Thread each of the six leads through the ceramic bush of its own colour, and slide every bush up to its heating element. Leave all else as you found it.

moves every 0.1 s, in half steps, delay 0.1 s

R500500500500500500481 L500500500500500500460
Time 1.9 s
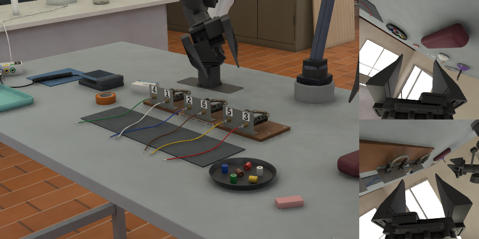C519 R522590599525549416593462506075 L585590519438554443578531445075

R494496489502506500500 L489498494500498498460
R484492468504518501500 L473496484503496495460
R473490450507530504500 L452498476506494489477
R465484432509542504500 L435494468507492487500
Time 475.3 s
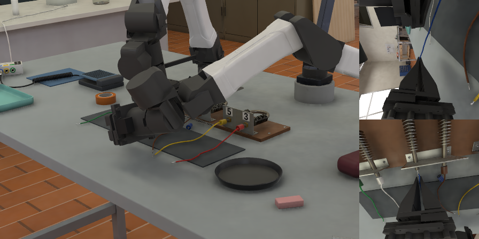C519 R494614580509599508567500426006 L463600551424525561512596475001

hold
R502490498
hold
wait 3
R500490498495500505494
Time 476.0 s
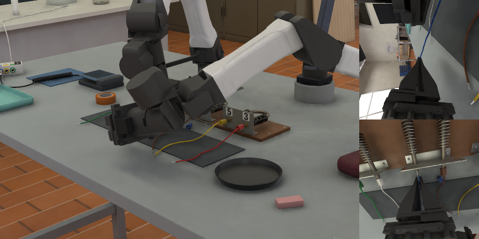C519 R494614580509599508567500426006 L462600551424525560512596475001

hold
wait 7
R493490507
R485490511497498504500
R482490517499496504500
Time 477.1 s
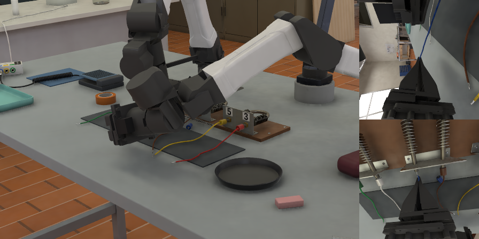C519 R494614580509599507567500425000 L462600551424525560512596475001

R483490521502496502500
hold
hold
hold
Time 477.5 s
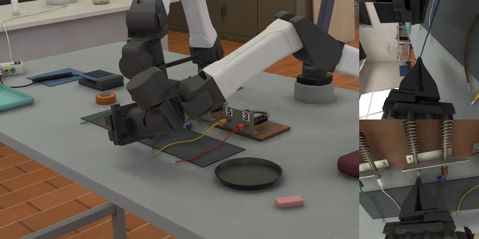C519 R493614581509599508568500426000 L462600551424525560512596475001

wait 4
R484496509504498503500
R479502502506498501500
R475502501
R473502501
R473504501
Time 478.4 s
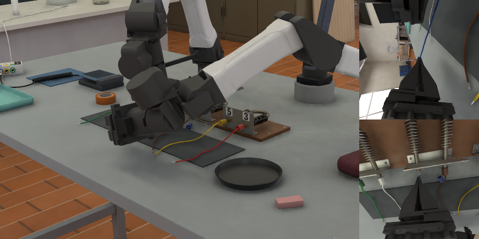C519 R493614581510599509568500427000 L462600551424525560512596475001

hold
R474502499
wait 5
R481504482498500508500
R486506467494502507500
R490506459494504509500
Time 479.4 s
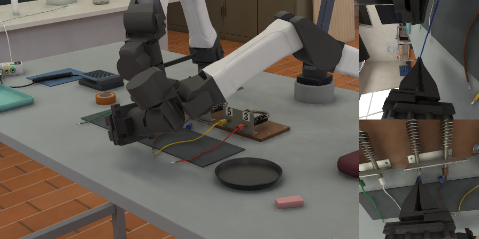C519 R493614581511599510568500427000 L462600551424525560512596475001

R488506459492504511510
R485504462492504511508
hold
hold
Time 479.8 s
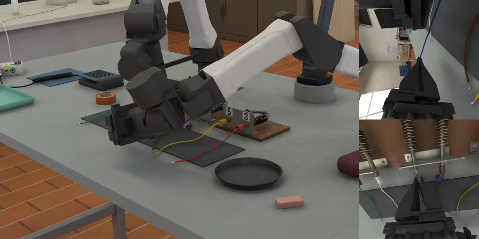C519 R493613578509599508567500426006 L462600551424525560512596475001

hold
hold
R489508482
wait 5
R488488487497500504513
R488468489499500504500 L497524483499496496500
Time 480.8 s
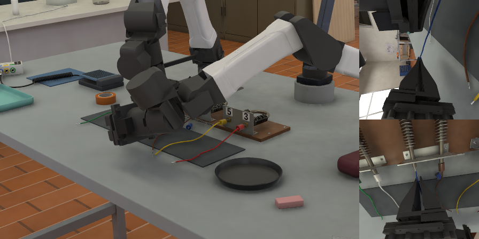C519 R493613578509599508567500426007 L462600551424525560512596475001

R486448489497498504500 L497534495495496493500
R487434491497498504500 L496544507493496486500
R490438500 L495558513489496482500
R491446504504498503500 L494570519486494477500
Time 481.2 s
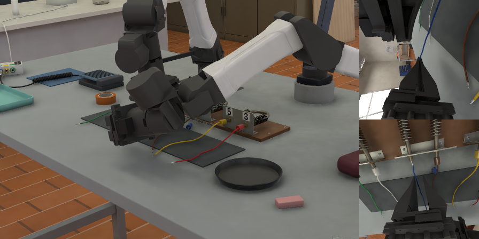C519 R491608575508600505567499426019 L463601551425527560513596474001

R493456507 L490576518484492476500
L492584521483492474500
L494586519485494474500
R494484509 L497580514487494475521
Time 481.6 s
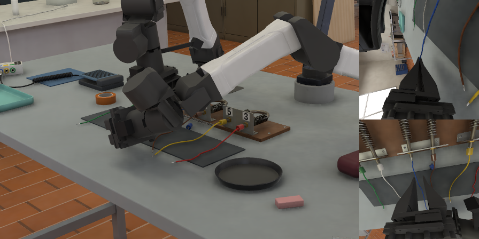C519 R491604575508600506567499426019 L461605554425535557520593469001

R499492504500510500500 L500568508
R506498499497524495500 L503556505
R509498496495538495500
R511498494495550493500 L505532503
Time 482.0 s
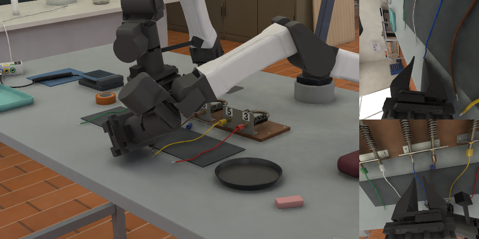C519 R492604575509599507565499424019 L461610554427542554527590466022

R511496488493556494500 L524498491493502493500
R510488480491560496500 L548462473487504493500
R509486475490562498500 L577450452475506491500
R509486475490562498500 L603444435462510486500
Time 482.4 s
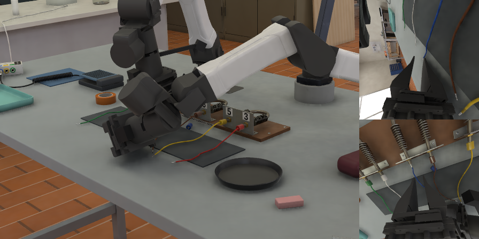C519 R493606576512599507546500411019 L463610553428543554527589464022

R511488476491564496500 L610442418453512489500
R511488478491564496500 L614448413445516489500
R509488475491564496500 L621464418444520487500
R507488475491564496500 L631484428443522480500
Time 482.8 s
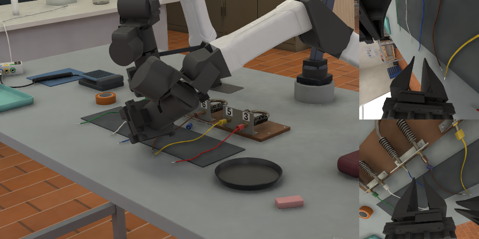C519 R495606575515599503521500402019 L476602543432555548529580448022

R506488473491564496500 L637496436444524476500
R506488473491564496500 L640498434442524476500
R506486473491564496500 L636492432441524478500
R506486473491564496500 L631484427441524480500
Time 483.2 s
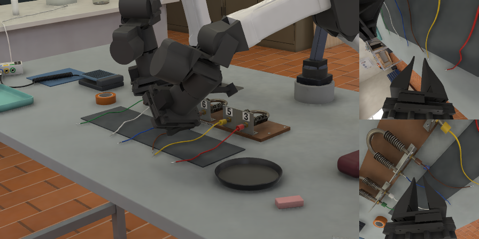C519 R496607574516599499495500400019 L491602534441571539529563428022

R506486473491558496500 L628480424440524482500
R505486475491552496500 L628482422440524482500
R503488476 L630484422440526482500
R502488480490526498500 L628484422441526480500
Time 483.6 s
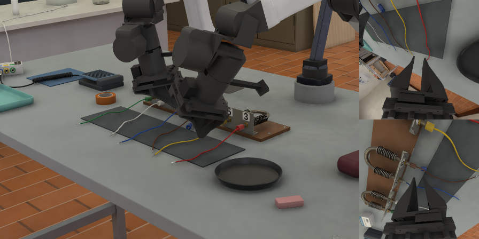C519 R497607572517598495471501404019 L507601525450583525525541412022

L619480416440524484500
L608476412437524487500
L597476414441522490500
L579474422448518494500
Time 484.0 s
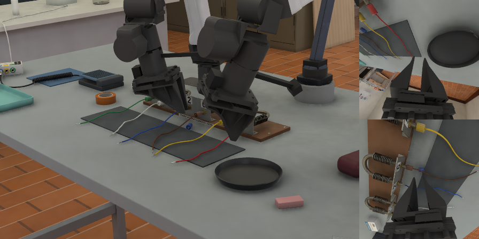C519 R497607571517598494464500407019 L523600516459591509517517403022

L550478437459514500500
hold
L509482467
hold
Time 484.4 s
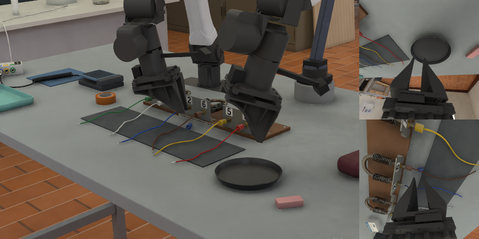C519 R497607571517598494464500407019 L531600509462593498511502401022

hold
hold
hold
hold
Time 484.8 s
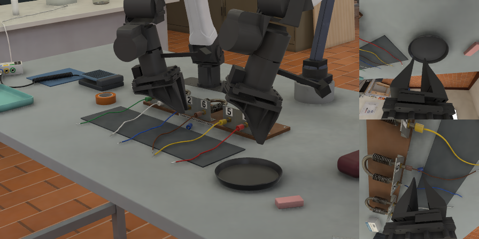C519 R497607571517598494464500407019 L530600508462592496510500401022

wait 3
R503508496495500493503
R504528501497498485500
R502542500495496476500
R498550502493496472500
R498556500492496470500
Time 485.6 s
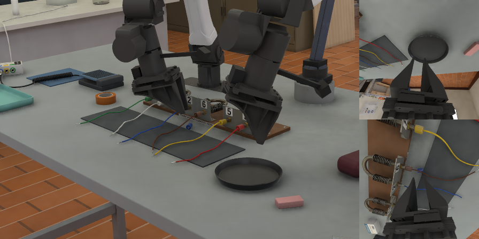C519 R497608571521597492464500407022 L530600508462592496510500401022

R503548496491494474500
R509538494490494480500
R512534492
R512532492
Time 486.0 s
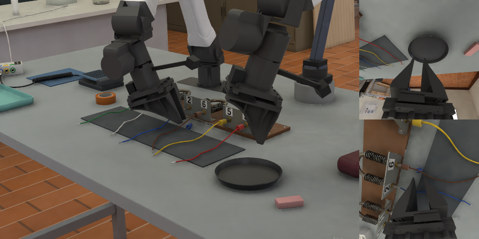C519 R496614571531595490465502406022 L530600508462592496510500401022

R509530494
R507526495
R507522497
hold
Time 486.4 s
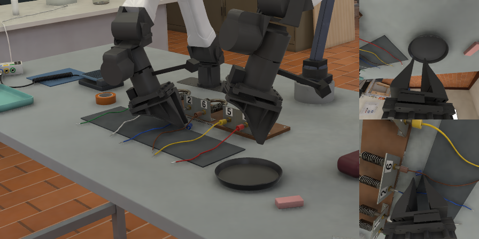C519 R497616570533594489466501406022 L530600508462592496510500401022

hold
hold
hold
hold
R511526498501500496500
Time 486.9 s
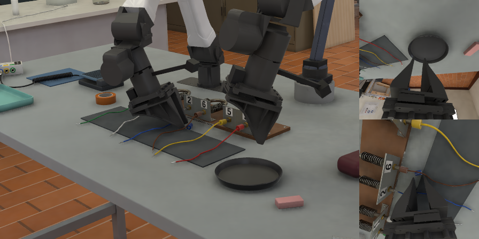C519 R497616570533594489466501406022 L531600508462592496510500401022

R517528497503502496500
R515524495500502498500
R514516493498500500500
R514516493498500502500
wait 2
R512516492
hold
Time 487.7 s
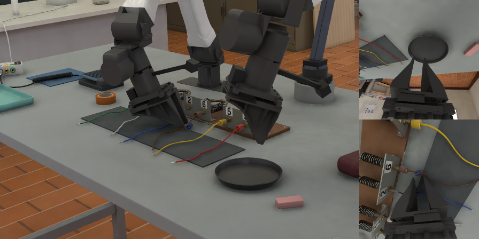C519 R497615570533594489465501406022 L531600508462592496510500401022

hold
R515520495500500500500
R517524495500502498500
R522526494
R526530495
hold
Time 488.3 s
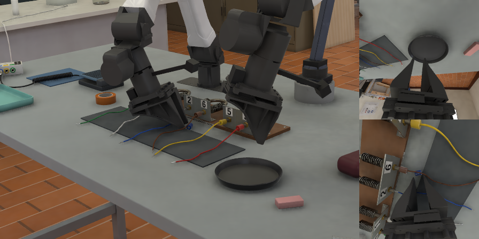C519 R497616570533594489464502407022 L531600508462592496510500401022

R526530495500500498500
hold
hold
hold
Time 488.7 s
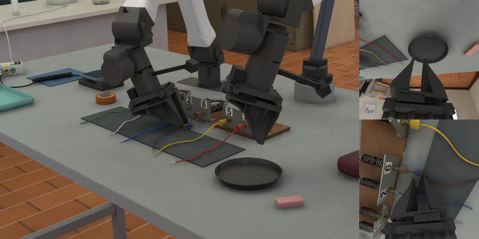C519 R498616570533594488463502407022 L531600508462592496510500401022

hold
hold
R522508492498500500500
R520488490494502501500
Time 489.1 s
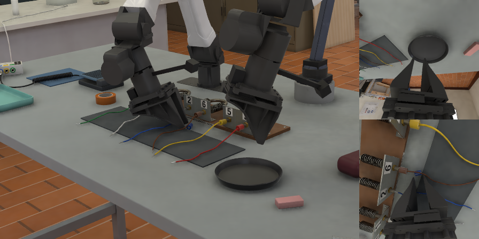C519 R498616570533594488463502407022 L531600508462592496510500401022

R521484488492502500500
R524484484
R521484486
hold
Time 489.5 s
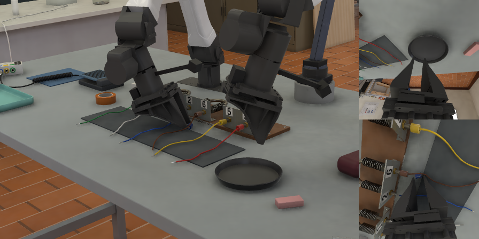C519 R500615569533594488463501407022 L531600508462592496510500401022

hold
hold
hold
hold
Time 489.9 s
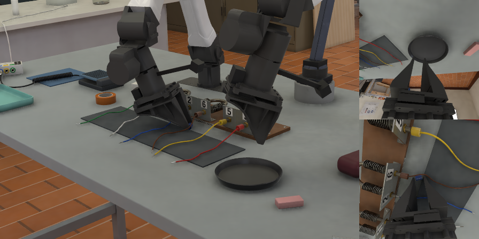C519 R500615569533594488463501407022 L531600508462592496510500401022

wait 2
R507498493494500499500
R507508497498500498500
R506516499501500496500
R508520500
R508522500501502496488
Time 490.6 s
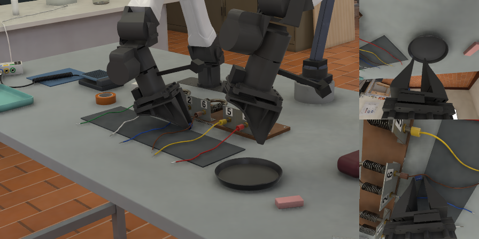C519 R500615569533594488463501407022 L531600508462592496510500401022

hold
R508520502503500495500
R506520501503500496494
hold
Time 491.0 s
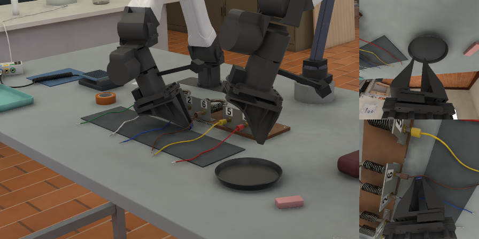C519 R500616569533594488463501407015 L531600508462592496510500401022

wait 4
R496508501 L500484488493500505500
R488496500500498498500 L498486487493500503500
R480484500 L500490488
R474470499498498502500 L500494488494500501500
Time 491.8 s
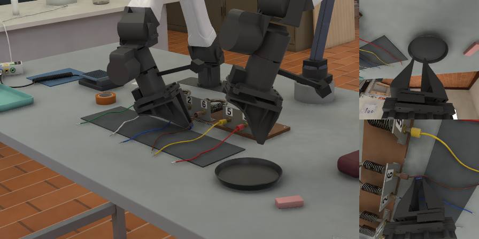C519 R499615569533594488463501407015 L531600508462592496510500401022

R470446496495498503500 L502498488496500499500
R472428496495498503500 L504500489496500497500
R478420498495498503500 L504504491497500495500
R484426499497496504500 L504506491
